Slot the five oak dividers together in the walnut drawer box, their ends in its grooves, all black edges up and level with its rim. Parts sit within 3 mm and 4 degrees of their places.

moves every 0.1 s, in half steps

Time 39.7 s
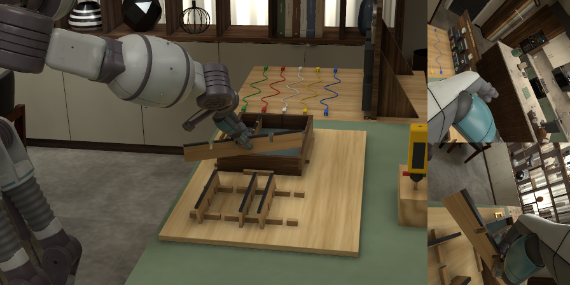C523 R514673659556581514476500597002t522546653i531569655m506570654e408582571 L516544701564521426437459434119t521514652i530370654m506370654e421494821

R513496539499538498500
R514496540500538500500
R512498541500538500500
R513498539500538500500
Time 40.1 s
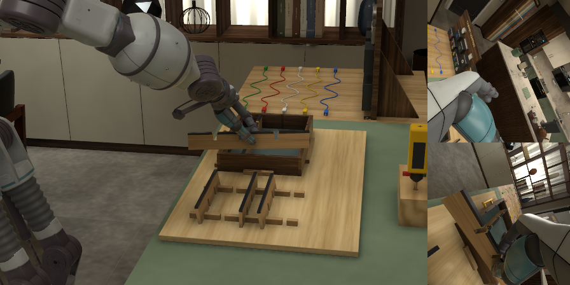C523 R517672667558581498504500600002t522546653i531569655m506570654e416563582 L516544701564521427438459433119t521514652i530370654m506370654e421494821

R514498536500538500500
R514498536499538498500e559394627
R513496531497534499500e545430603
R513498527497530499500e533464573
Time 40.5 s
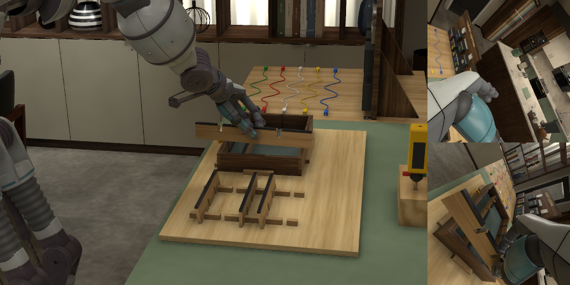C523 R520671674556581483530499595002t522546653i531569655m506570654e428543605 L516544701565521427438459433119t521514652i530370654m506370654e421494821

R510502526498530501500e532480567
R513500531497534499500e532476576
R515498535499538498500e533480582
R514500540499538498500e531490574
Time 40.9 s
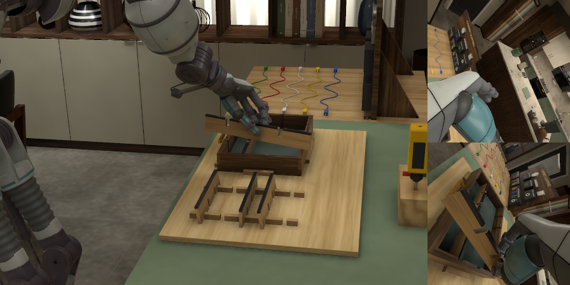C523 R523672679549581469553499585002t522546653i531569655m506570654e435539620 L516544700564521427438459433119t521514652i530370654m506370654e421494821

R517500541499538498500e529502562
R517500538500538500500e529518550
R515504538500538500500t501516495m500494497e528530537
R516502537500538500500e529544527
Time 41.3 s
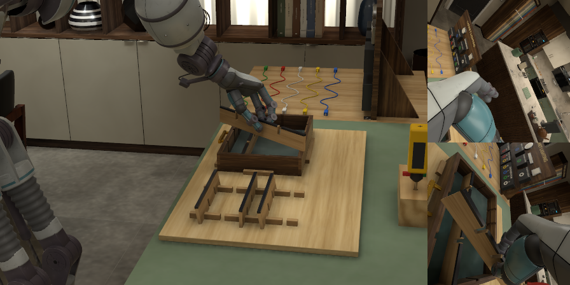C523 R526672687539581457575499566002t522546653i531569655m506570654e441542631 L516544701564521427438459433119t521514652i530370654m506370654e421494821

R519498537499538498500e528550521
R516504539497536499500e530564515
R518500540499536498500e529572514
R517502538500538500500e529582514
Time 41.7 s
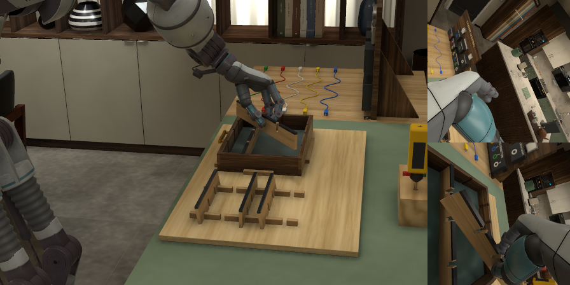C523 R529672695525581447590500543002t521546653i531569655m505570654e447554635 L516543701564521427437459433119t521514652i530370654m506370654e421494821

R518504536500538500500e529588518
R518502536499538498500e527590526
R518504536499538498500e525592532
R521502536499538498500e520592539
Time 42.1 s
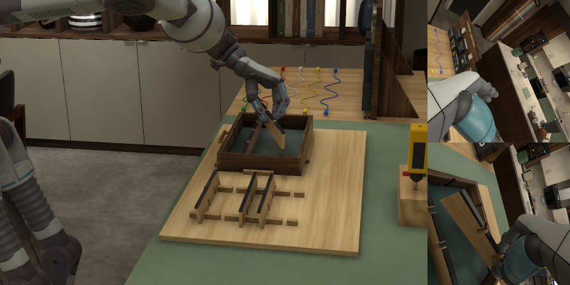C523 R532673702509582443599500515002t521546653i531569655m505570654e452573639 L516543701564521427437459433119t521514652i530370654m506370654e421494821

R518506536499536498500e518592547
R520502535498536497500e514580557
R516508532497534499500e511574560
R512512525497526499500e507568552
